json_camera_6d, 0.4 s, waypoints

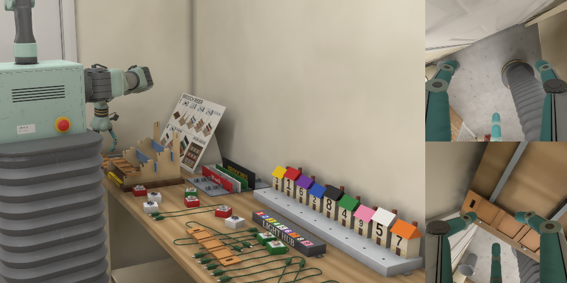R -482 25 2403, -9 92 39, 44 39 -81, 76, tips 0 -47 146, 40 23 146, -40 23 146. L -935 -180 2057, -1 97 24, 81 -13 57, 142, tips 0 82 147, 71 -41 147, -71 -41 147. Base. Camera 666, 1 -97 -24
{"right": {"position": [-0.482, 0.025, 2.403], "rotation": [0.895, -0.103, 0.434, 0.438, 0.389, -0.810], "gripper": 0.076, "thumb": [0.000, -0.047, 0.146], "index": [0.040, 0.023, 0.146], "middle": [-0.040, 0.023, 0.146]}, "left": {"position": [-0.935, -0.180, 2.057], "rotation": [-0.581, -0.198, 0.789, 0.814, -0.134, 0.566], "gripper": 0.142, "thumb": [0.000, 0.082, 0.147], "index": [0.071, -0.041, 0.147], "middle": [-0.071, -0.041, 0.147]}, "base": [0.000, 0.000, 0.000]}

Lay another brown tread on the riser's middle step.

{"right": {"position": [-0.484, 0.063, 2.413], "rotation": [0.899, -0.100, 0.427, 0.428, 0.407, -0.807], "gripper": 0.077, "thumb": [0.000, -0.046, 0.146], "index": [0.040, 0.023, 0.146], "middle": [-0.040, 0.023, 0.146]}, "left": {"position": [-0.934, -0.180, 2.057], "rotation": [-0.581, -0.197, 0.790, 0.814, -0.135, 0.565], "gripper": 0.142, "thumb": [0.000, 0.082, 0.147], "index": [0.071, -0.041, 0.147], "middle": [-0.071, -0.041, 0.147]}, "base": [0.000, 0.000, 0.000]}
